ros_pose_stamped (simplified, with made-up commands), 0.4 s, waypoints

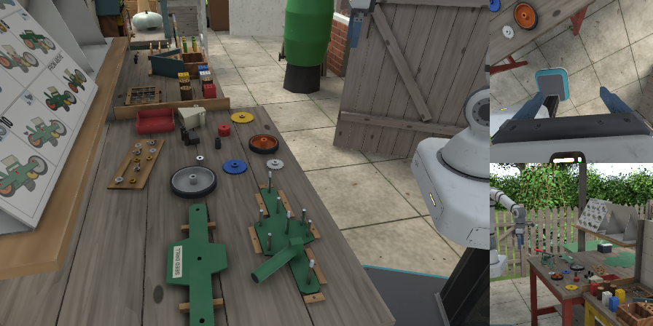R 373 -305 313, 0 0 -100, 0 -100 0, 110. Base. Camera 513 779 568, 15 -81 -57, -98 -18 0
pose: {position: {x: 0.3735, y: -0.3053, z: 0.3134}, orientation: {x: 1.000, y: 0.000, z: 0.001, w: 0.000}}
gripper: {position: 0.1100}
base: {forward: 0.0000, left: 0.0000, turn_left: 0.000}

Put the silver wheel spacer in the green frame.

pose: {position: {x: 0.3745, y: -0.3063, z: 0.3124}, orientation: {x: 1.000, y: 0.000, z: 0.000, w: 0.000}}
base: {forward: 0.0676, left: -0.0048, turn_left: -0.099}
